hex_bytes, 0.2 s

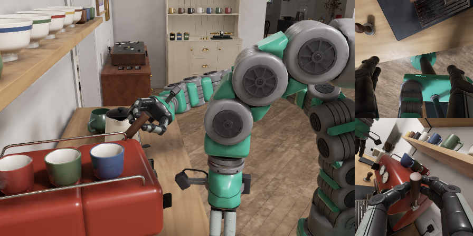R -86 296 741, -36 -4 -93, -71 -63 30, 14, tips 0 -13 145, 12 18 147, -12 18 147. L 80 415 476, 0 100 0, 14 0 99, 126, tips 0 75 145, 12 -74 147, -12 -74 147. Camera 666, 0 36 93, 100 0 0

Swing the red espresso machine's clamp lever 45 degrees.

7F58007E6800800800FF38006EA8A780092B89980091688A8007FF800800800800000800800800800800800800800800
